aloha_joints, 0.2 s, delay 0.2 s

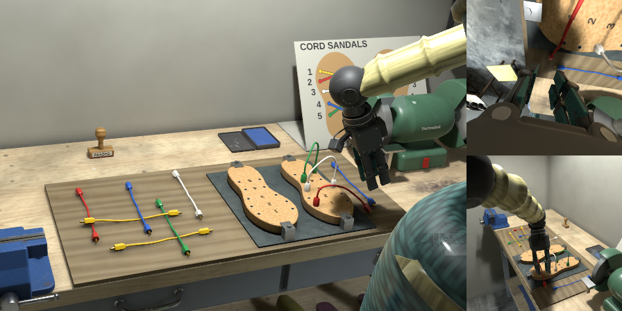R joints 149 49 17 117 104 80 -23, 592 -470 965, -17 -37 -91, 90 -44 0, 31. Torso joints 589. Camera -191 627 1652, 67 -58 -46, -62 -78 8
[2.603, 0.855, 0.288, 2.041, 1.820, 1.391, -0.405, 0.28, 0.589]

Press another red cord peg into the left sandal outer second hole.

[2.582, 0.880, 0.278, 2.061, 1.747, 1.337, -0.450, 0.22, 0.589]
